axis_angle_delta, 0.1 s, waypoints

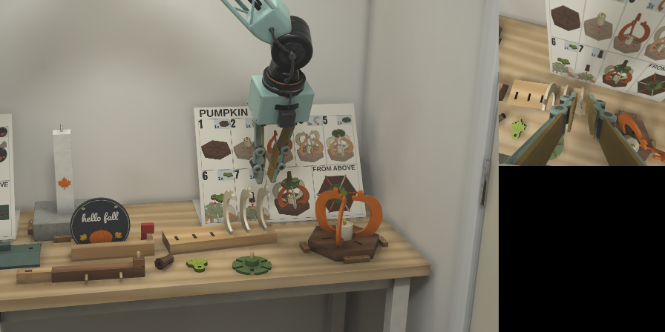R 907 295 169, -4 37 -93, 99 11 0, 21. Camera 496 -1326 728, 21 93 -31, 98 -22 2

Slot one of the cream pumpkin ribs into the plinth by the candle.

position: -0.1 0.8 -1.7; rotation: 0.55 -0.83 -0.08 0.4; gripper: 2.0
